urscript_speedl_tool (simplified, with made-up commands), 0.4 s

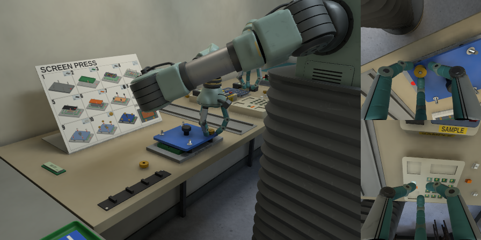R 307 309 1320, 0 100 0, 92 0 40, 25, tips 0 -20 147, 18 10 147, -18 10 146. L 102 372 937, 0 100 0, -56 0 -83, 35, tips 0 26 147, 23 -13 146, -22 -12 146. Base. Camera 1229, 0 34 94, 100 0 0

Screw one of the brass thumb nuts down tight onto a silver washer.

right: speedl(in_tool([0.000, 0.000, 0.000, 0.00, 0.00, 0.00]), a=5)
right: rq_move(210)
right: set_thumb([0.000, 0.000, 0.000])
right: set_index([0.000, 0.000, 0.000])
right: set_middle([0.000, 0.000, 0.000])
left: speedl(in_tool([0.001, -0.001, 0.002, 0.00, 0.00, -0.01]), a=5)
left: rq_move(206)
left: set_thumb([0.000, -0.012, 0.000])
left: set_index([-0.010, 0.007, 0.000])
left: set_middle([0.008, 0.005, 0.000])
set_base([0.000, 0.000, 0.000])
